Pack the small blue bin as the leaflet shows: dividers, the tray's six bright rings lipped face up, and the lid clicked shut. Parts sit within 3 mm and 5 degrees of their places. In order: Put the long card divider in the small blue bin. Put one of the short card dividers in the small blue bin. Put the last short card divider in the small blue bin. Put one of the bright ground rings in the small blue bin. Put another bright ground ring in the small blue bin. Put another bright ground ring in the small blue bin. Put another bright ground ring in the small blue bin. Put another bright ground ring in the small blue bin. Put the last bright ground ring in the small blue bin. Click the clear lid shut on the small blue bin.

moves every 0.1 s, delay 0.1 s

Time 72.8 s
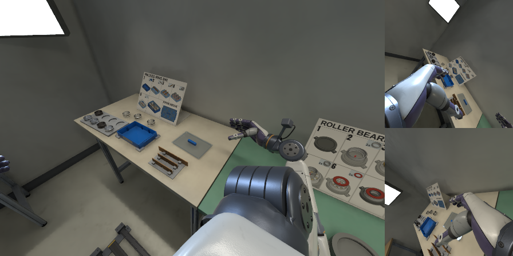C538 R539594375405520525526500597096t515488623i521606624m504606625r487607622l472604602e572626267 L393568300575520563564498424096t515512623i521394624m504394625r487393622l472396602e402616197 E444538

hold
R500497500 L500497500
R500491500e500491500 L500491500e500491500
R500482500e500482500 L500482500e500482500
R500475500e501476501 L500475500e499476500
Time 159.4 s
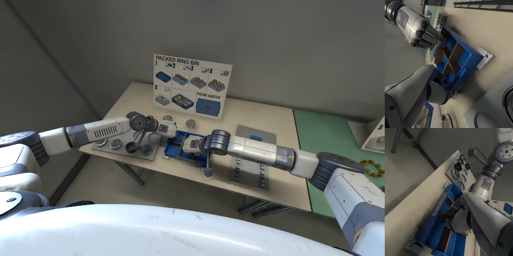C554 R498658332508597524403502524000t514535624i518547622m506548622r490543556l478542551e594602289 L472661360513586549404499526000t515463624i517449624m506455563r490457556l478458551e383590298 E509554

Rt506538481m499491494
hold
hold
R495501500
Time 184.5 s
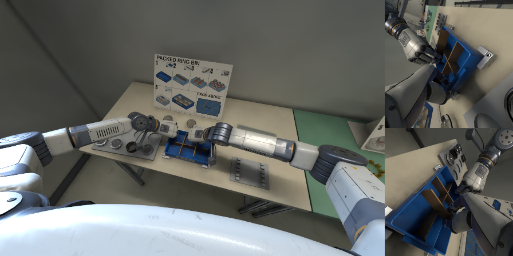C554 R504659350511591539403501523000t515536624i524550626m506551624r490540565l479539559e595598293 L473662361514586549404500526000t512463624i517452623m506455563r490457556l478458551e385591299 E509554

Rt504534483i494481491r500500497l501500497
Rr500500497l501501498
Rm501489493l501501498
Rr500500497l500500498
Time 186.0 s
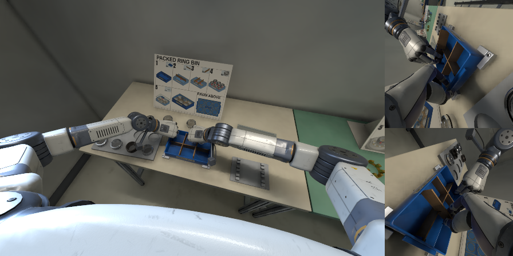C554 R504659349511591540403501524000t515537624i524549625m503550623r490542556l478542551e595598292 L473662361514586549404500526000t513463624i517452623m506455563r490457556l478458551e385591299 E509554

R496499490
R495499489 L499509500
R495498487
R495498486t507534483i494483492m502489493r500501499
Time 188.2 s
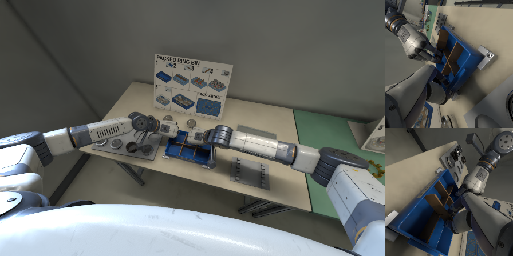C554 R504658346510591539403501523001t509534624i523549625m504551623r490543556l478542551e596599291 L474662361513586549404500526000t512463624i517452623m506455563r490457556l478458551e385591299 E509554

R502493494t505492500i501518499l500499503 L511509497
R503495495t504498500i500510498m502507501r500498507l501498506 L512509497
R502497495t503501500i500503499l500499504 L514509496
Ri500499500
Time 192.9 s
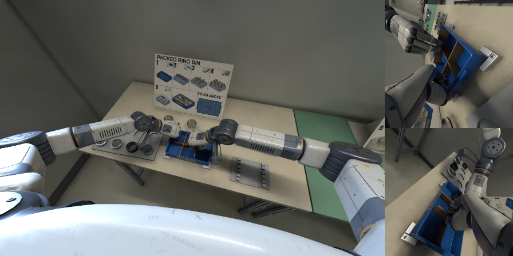C555 R503655335503599514403500523000t514542623i521554626m505555625r491540559l479541554e600593292 L476662361512586549403499526000t512469625i518457621m506455563r490457556l478458551e387592300 E509554

Li505521486
R502494499
Rt505530483m500484490r499501499l500500499
R502494500
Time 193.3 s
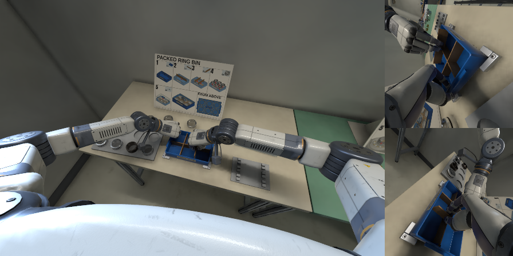C555 R504655336503599514403500523000t514543623i521554626m505555625r491541557l478541552e600593292 L476662361512586549403499526000t512469625i518457621m506455563r490457556l478458551e387592300 E509554

hold
R503495501r500501499
hold
R503495502
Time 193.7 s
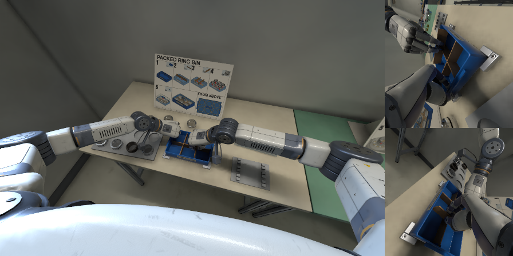C555 R504655336503599513403500523000t514543623i521554626m502555625r490542556l478541551e600593292 L476662361513586549403499526000t511469625i518457621m506455563r490457556l478458551e387592300 E509554

R503495503
hold
R504496503
R504496504
hold
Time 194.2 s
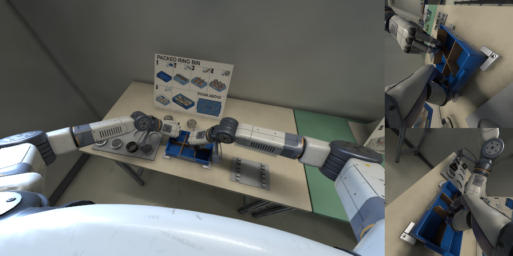C554 R504654336503599513403500523000t514542623i521554626m502554625r490543556l478541551e600593293 L476662361513586549403499526000t511469625i518457621m506455563r490457556l478458551e387592300 E509554

R504496505
R504496505501501500500t504530484i498480491
R504496504
R503496502
R503497500
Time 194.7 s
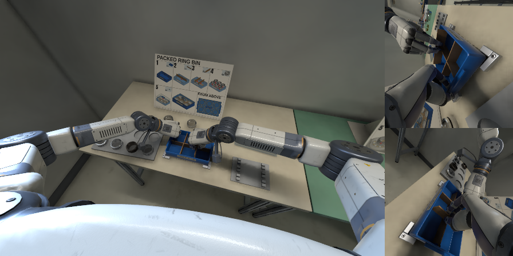C554 R504654337503599513403500523000t514542623i521554626m502554625r490543556l478541551e600593293 L476662361513586549403499526000t511469625i518457621m506455563r490457556l478458551e387592300 E509554

R503497499
hold
R502496500
hold
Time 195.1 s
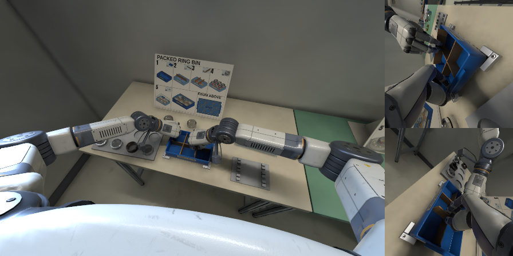C554 R504654336503599514403500524000t514542623i521554626m502554625r490543556l478541551e600593292 L476662361513586549403499526000t511469625i518457621m506455563r490457556l478458551e387592300 E509554

Rt503530483m503484490
hold
R503497500
R502499500
R502502500
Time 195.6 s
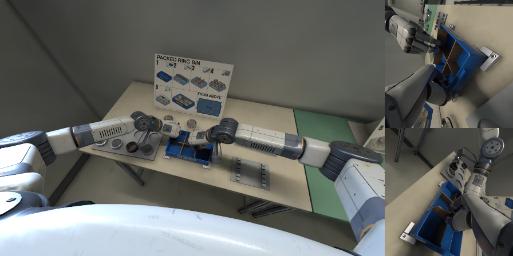C554 R504655336503599514403500524000t513542623i521554626m504554625r490543556l478541551e600593292 L476662361513586549403499526000t511469625i518457621m506455563r490457556l478458551e387592300 E509554

R502503500
R502503501
R502503502
R502503502t501516493i499490496m501492496
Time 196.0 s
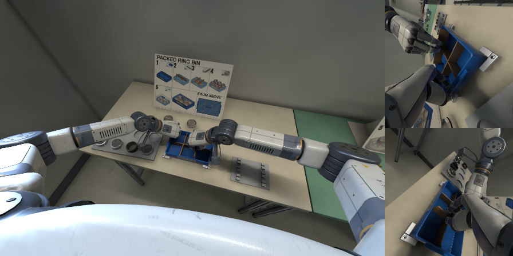C554 R503656336503599514403499524000t513542623i521553625m504554624r490543556l478541551e600594293 L476662361512586549403499526000t512469625i518458621m506455563r490457556l478458551e387592300 E509554

Rt500501500i500501500m500500501
Rt500498500i500503500m500503500
Rt500497500i500505500m499505500
Rt500493500i500509500m500508500r500499502l500499501
Rt501492500i501507500m501507501r500497503l501497503
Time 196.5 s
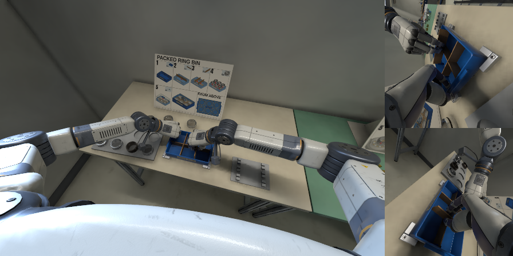C554 R503656336503599514403500524004t514538624i521557625m504557624r490543556l478541551e600594292 L476662361512586549403499526000t512469625i518458621m506455563r490457556l478458551e387592300 E509554

Rt501494501i502504500m502503501r500498506l501498505
Rr500499504
R501498498r500500503l500500502
R500493493498500501500m501500500r500500502l500500502
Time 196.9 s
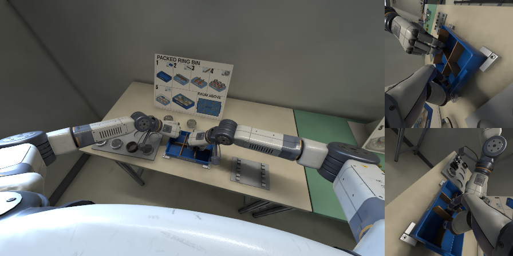C554 R503656336503599514403500524016t514531625i523563625m505562625r490540562l479539556e599594292 L476662361512586549403499526000t512469625i518458621m506455563r490457556l478458551e387592300 E509554

R500492490495500501500r500500502
R500494489491500502500r500500502
R499498489489500503500r500500502l501500502
R500499491490500503500r500500502
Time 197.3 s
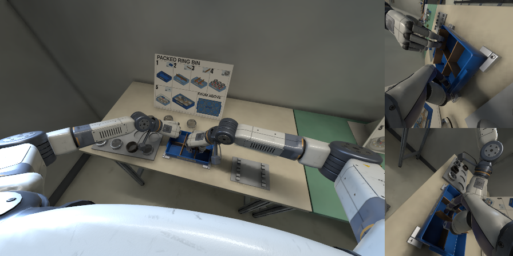C554 R502653332501600506403500524016t515531625i523562625m506562625r490540564l478539557e600593293 L476662361512586549403499526000t512469625i518458621m506455563r490457556l478458551e387592300 E509554

R500500494493500502500r500500502l500500502
hold
hold
hold
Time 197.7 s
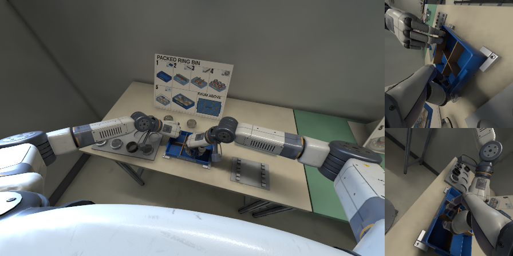C554 R501653329499600498403500524016t515531625i523562625m506562625r490540566l478539560e600593293 L476662361512586549403499526000t512469625i518458621m506455563r490457556l478458551e387592300 E509554

Rt500506500i500495500m500495500
hold
Rt500506500i500494500m500495500
Rt500506500i500494500m500495500
Rt500505500i500494500m500495500
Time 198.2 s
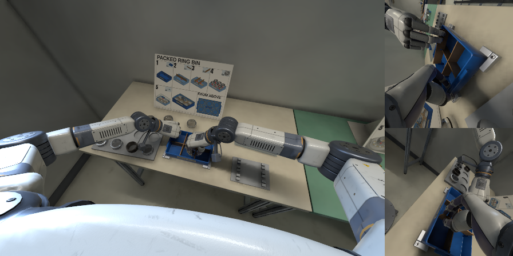C554 R501653329499600498403500524005t515537625i523557626m506557625r490540566l478539560e600593293 L476662361512586549403499526000t512469625i518458621m506455563r490457556l478458551e387592300 E509554

Rt500506500i500494500m500495500
Rt501508497i499496498m500497498
Rt503522491i498490495m499492495r500500498l501501498
Rt505534482i496485492m499486491r500500497
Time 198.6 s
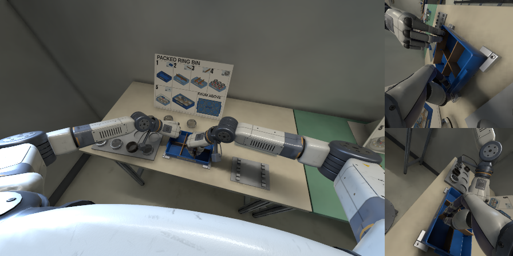C554 R501653329499600498403500524000t515539625i524553626m507554625r490540566l478539560e600593293 L476662361512586549403499526000t512469625i518458621m506455563r490457556l478458551e387592300 E509554

Rt505536480i496483491m498485491l501500497
Ri495482492m499484491r500500497l500500497
Ri497481491r500500497
R504500500r500500497l500500498
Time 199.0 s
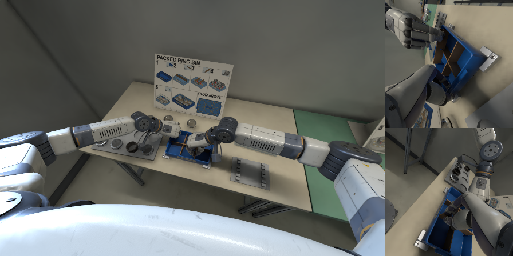C554 R501653329499600498403500524000t515541624i524553625m507553625r490540562l479540556e600593293 L476662361512586549403499526000t512469625i518458621m506455563r490457556l478458551e387592300 E509554

R506501499i494483492r500500497l501501498
R508502499
R509503499t505534481i495481491r500501497l500501498
R511503499
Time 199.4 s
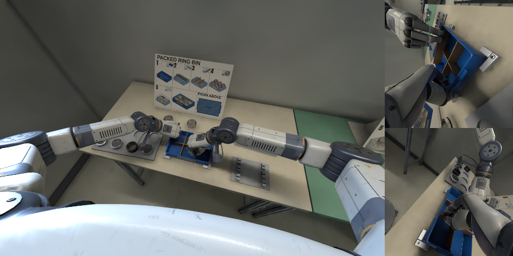C554 R502653329499600498403499524000t514543624i522554626m505554625r490540559l479540554e601593292 L476662361513586549403499526000t511469625i518458621m506455563r490457556l478458551e388592300 E509554

R512504499t505533482i497480490m499482489l500500498
R513504498e506495498
R515504498t504531483i495478489r499501499l500501499
R515505497t505532482i496479490m498481490
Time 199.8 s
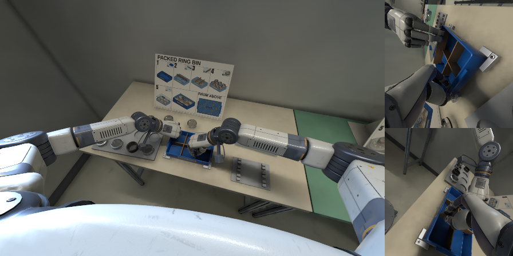C554 R503654328498600498403498524000t515545623i523557626m508557626r490541557l479541552e603593291 L477662361513586549403500526000t511469625i518457621m506455563r490457556l478458551e388592300 E509554

R515505497
R515505497r500502499
hold
hold
R511504498
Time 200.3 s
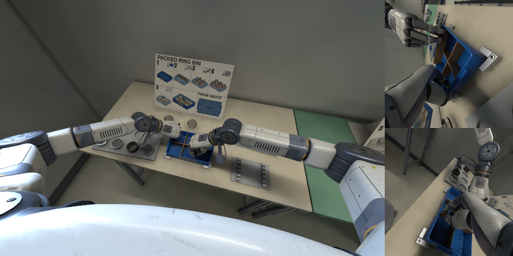C554 R504654328497600499403498524000t515547623i526558627m504559627r490543556l478542551e604592291 L477663361513586549403500526000t511469625i518457621m506455563r490457556l478458551e388592300 E509554

R508504499
R505503500
R502502501
R500501501 L508506496
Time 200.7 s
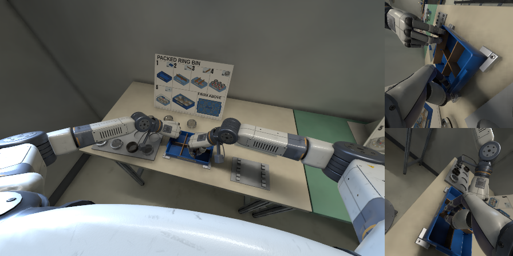C554 R503654329498600498403499524000t515546623i526557626m504557626r490543556l478542551e602593292 L476663361512586549403499526000t511469625i518458621m506455563r490457556l478458551e388592300 E509554

R499500502t503525487i495484494m501485492 L507506496
Rt501510496i498496498m501496498 L505505496
R501499501t500501499i500503500m500503500 L504504496
R502491501500500501500t500499499i500505500m499505500 L503504497
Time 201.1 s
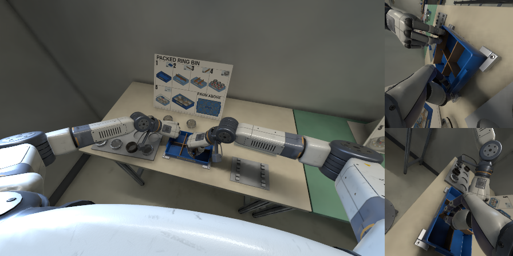C554 R501654329499600498403499524000t515543624i526556626m504556626r490543556l478542551e600593293 L475662361513586549403499526000t511469625i518457621m506455563r490457556l478458551e386592300 E509554

R504484500500500503500t500504499i497494498m502496498r500497510l501497508 L501503497
R507486499501500508500t502518493i496486496m502488495r500497508l501498506 L500502497
R510494498502501514500t504529486i495481493m501483492r500499503l500499503 L499502497
R512500497503501518500t505530483i496483492m499485492r500500497l500500498 Lt508460481i506524484
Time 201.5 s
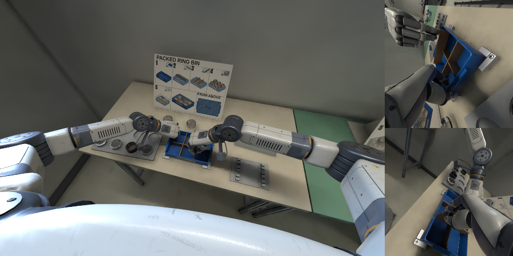C555 R503649329491600499403492524000t515547622i524553625m506553624r490540564l479539557e603591291 L475662360513587548404500526000t512467625i518455622m506455563r490457556l478458551e386591299 E509554

R512503497503501519500l501500498
R512503498503502520500t504527484r500500497l501501498
R511504498503502520500i498482491r500501497l501501498
R511506498503502519500l500500498
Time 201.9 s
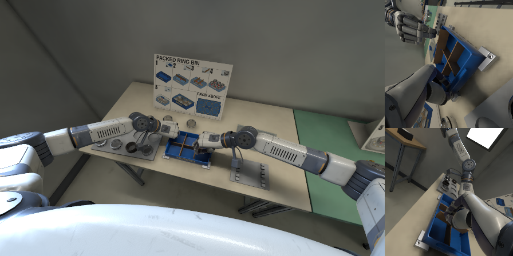C555 R506649328465594503410465525000t514550622i520554625m506552624r490540560l479540554e611596279 L474662360513587548404500527000t511466625i518455622m506455563r490457556l478458551e385591299 E509554

R510508498503501518500r500501498l500500498
R507513499503501513500i494487494r500501498
R502517500502501508500l500501499 Lt508461482i506525483
R498519500r499501499l500501499
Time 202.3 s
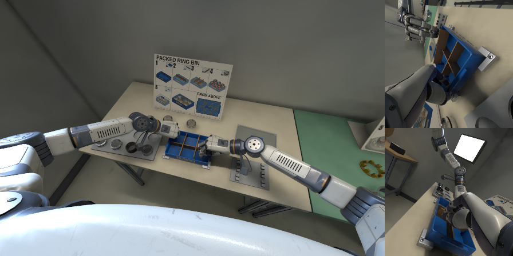C554 R509653328446584508420446525000t515552621i523549623m506553624r490542557l479540552e611607265 L474662360513587548404500526000t511466625i518455622m506455563r490457556l478458551e385591299 E509554

R497519500i497487493r499501499
R498513500m499486492l500501499
R499506500
Ri496489494
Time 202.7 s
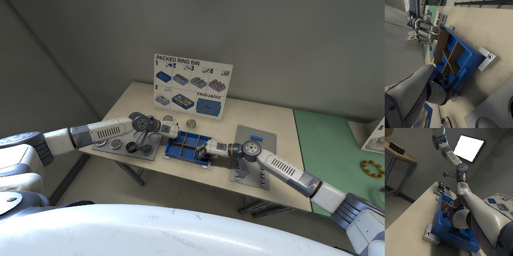C555 R508659328445583508421445525000t515553621i524548623m506553623r490542556l478542551e607612262 L474662360513587548404500526000t511466625i518455622m506455563r490457556l478458551e385591299 E509554

Rr500501500
hold
Ri498487494
hold
hold
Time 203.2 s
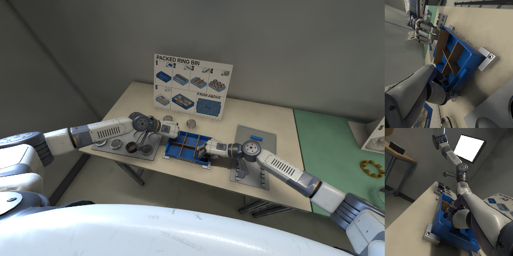C555 R508659328445583508421445525000t513552621i520549623m506553624r490543556l478542551e607612262 L474662360513587548404500526000t511466625i518455622m506455563r490457556l478458551e385591299 E509554

hold
Lt508462482i506526482
R499500499
R498500499
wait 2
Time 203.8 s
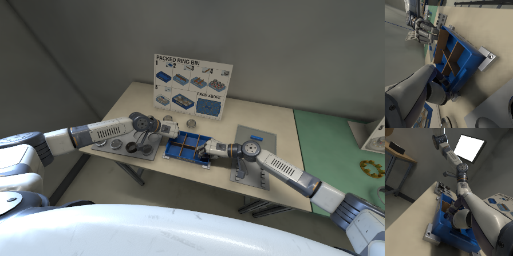C555 R507659327445583508421445525000t513552621i520549624m506553624r490543556l478542551e607612262 L474662360513587548404500526000t511466625i518455622m506455563r490457556l478458551e385591299 E509554

hold
R497500500
R494500501e498500505
R492501502e497500507
R491502502
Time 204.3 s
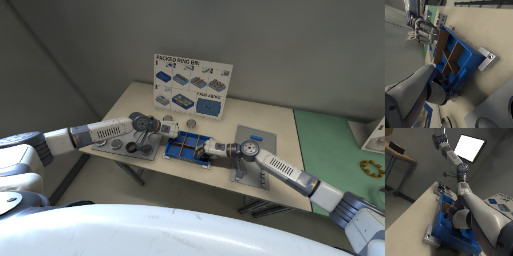C554 R506659328445583508421445525000t513552621i520548623m506553624r490543556l478542551e606612263 L474662360513587548404500526000t511466625i518455622m506455563r490457556l478458551e385591299 E509554

R488503503
R487504503
R486505503
R483506504
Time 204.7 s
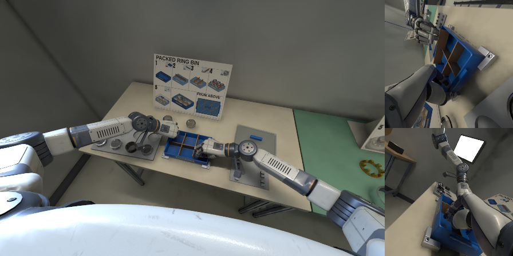C554 R504659329444582509421444525000t513550621i520547623m505550623r490543556l478542551e604612265 L473662361513587549404499526000t511467625i518456622m506455563r490457556l478458551e384591299 E509554

R481507504
R478508505
R476509506
R477508506 Lt508459481
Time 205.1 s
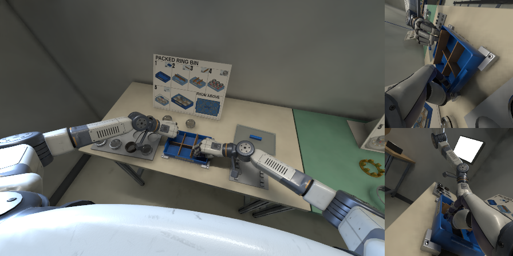C554 R501659330443582510422443525000t513549622i520547623m505548623r490543556l478542551e602614265 L472662361512587549404499526000t511468625i518457621m506455563r490457556l478458551e384591300 E509554

R475510506t506528484
R472511506
R495502503500500499500m499491493 L495503503500500499500t509458480i505521486
R495502503t507530483i500489494
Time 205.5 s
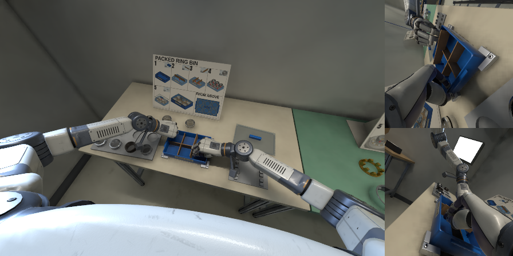C554 R500659330443581511422442525000t513548622i520546623m505547623r490543556l478542551e600614267 L471662362512586549404498526000t511469625i518457621m506455563r490457556l478458551e382591300 E509554

Rt506528484
Lt508463482i506525483
Rt506528484
L497503502500500500500i506526482
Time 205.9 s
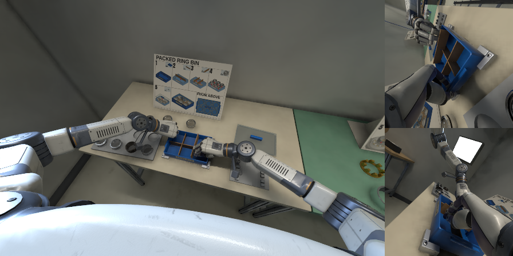C554 R502659330443581512422442525000t514549622i520547623m506549624r490543556l478542551e602614264 L472662361512586549403499526000t512465624i518454622m506455563r490457556l478458551e383591299 E509554

R492501502 Li505525484
R496501501
R498496500t506528484
R499489500 Lt507463483i506526483
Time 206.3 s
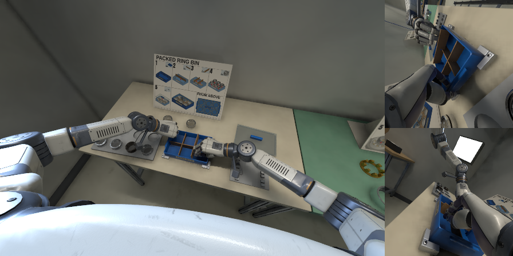C554 R503659330443582511422443525000t514550622i521547623m507550624r490543556l478542551e603614264 L473662361513587548404499526000t512465624i518454623m506455563r490457556l478458551e384591299 E509554

R500481500
R500477500
R500482500e509488507
R500491501e505492505
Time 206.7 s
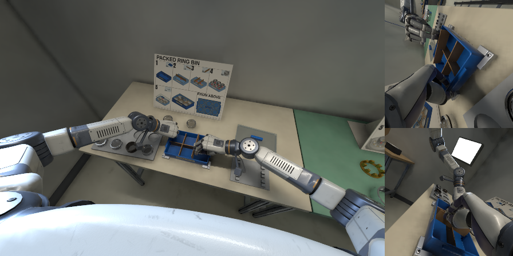C554 R504651329444582511422443525000t514551621i521548623m507552624r490543556l478542551e607611265 L473662361513587548404500526000t511465625i518453623m506455563r490457556l478458551e385591299 E509554

hold
hold
R499500500
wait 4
Lt507464483i506527481
R500501501
hold
hold
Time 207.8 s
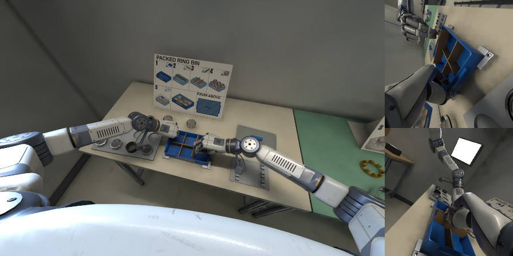C554 R504650329444582510422443525000t514551621i521548623m507552624r490543556l478542551e608609266 L473662361513587548404500526000t511465625i518454622m506455563r490457556l478458551e385591299 E509554

R500500501
R499499502500500496500t505521488i499490495m498489493r500499501l500500501
R497498503500501492500t503503497i501501499m499499497r500498503l501498504
R495497503501501487500t502483503i502511502m500510501r500499505l501498506
R495497503501500484500t502477504i503516502m502513502r500498508l501498506
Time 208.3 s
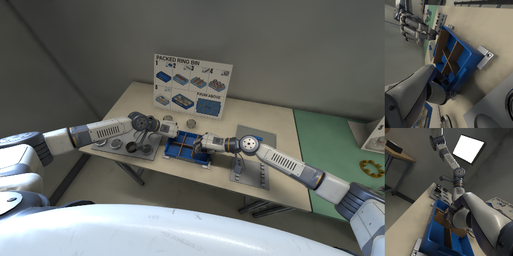C554 R503650330448585511419447525000t513552621i521548623m504552623r490542557l478541552e609606270 L473662361513587548403500526000t511465625i518454622m506455563r490457556l478458551e385591299 E509554

R495496503501500482500i502516502l500499504
R494496503501501482500r500499504l500499503
R493496504502501482500r500500502l500500502e489487524 Lt506465484i506528481
R494497505502501482500t500498500e486494520
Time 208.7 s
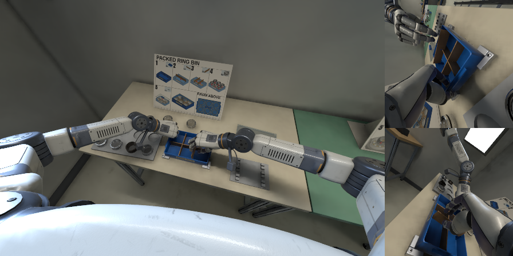C554 R502649331469594513409467525019t515531624i524564625m506565625r490540565l478539558e609594283 L473662361513587548403500526000t511465625i518454622m506455563r490457556l478458551e385591299 E509554

R494498504502501482500e482497519
R494499504502502482500
R495502504501501485500
R496506503501501489500
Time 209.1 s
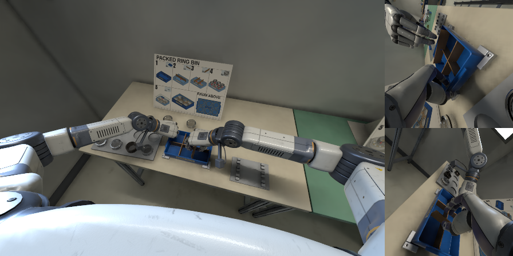C554 R501648332494599516404490526021t515529624i524566625m506565625r490540566l478539560e603592290 L473662361513587548403500526000t511465625i518454622m506455563r490457556l478458551e385591299 E509554

R498512502501500494500
R498515501
R499517501
R498516500
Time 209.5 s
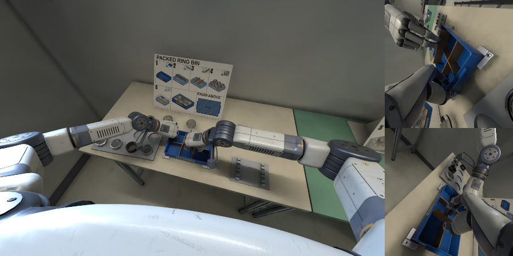C554 R500652333504598517403500526021t515529624i524566625m506565625r490540566l478539560e598593293 L473662361513587548403500526000t511465625i518454622m506455563r490457556l478458551e385591299 E509554

R499511500
hold
hold
Rt500505500i500496500m500495500
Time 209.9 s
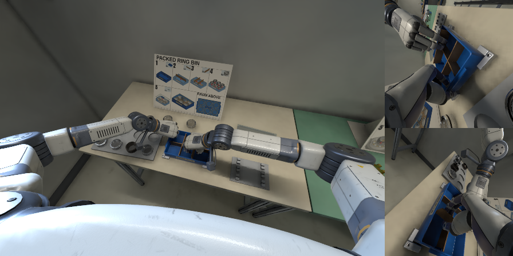C554 R500656333504598517403500526021t515529624i524566625m506565625r490540566l478539560e597595292 L473662361513587548403500526000t511465625i518454622m506455563r490457556l478458551e385591299 E509554

hold
Rt500505500i500496500m500495500 Li507529480
Rt500505500i500496500m500494500
Rt500504500i500496500m500495500
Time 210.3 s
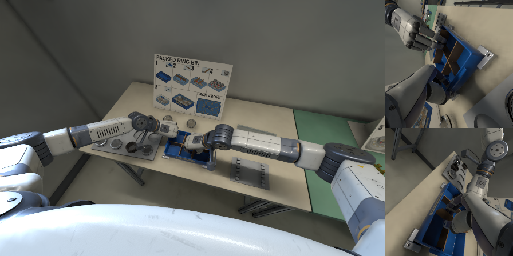C554 R500656333504598517403499526012t515534624i524561625m506560626r490540566l478539560e597595292 L473662361513587548403500526000t511465625i518454622m506455563r490457556l478458551e385591299 E509554

Rt500504500i500496500m500494500
Rt500505500i500495500m500494500
Ri500495500m500499499
Rt500500499i500495500
